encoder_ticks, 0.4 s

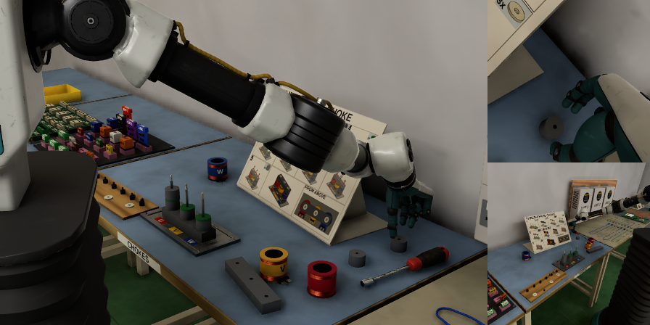R joints -10 60 59 50 -31 29, 295 -749 56, 0 0 -100, 70 -71 0, 49, tips 15 15 124, 24 79 125, 6 79 126, -10 40 66, -22 39 59. Torso joints 447. Base. Camera -873 -275 663, 93 -11 -35, -13 -99 -1
1930,2731,2717,2621,1692,2374,49,15,15,124,24,79,125,6,79,126,-10,40,66,-22,39,59,447,0,0,2048

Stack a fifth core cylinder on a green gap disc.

1927,2731,2722,2615,1692,2383,49,15,15,124,24,78,125,6,79,126,-10,40,66,-22,39,59,447,0,0,2048
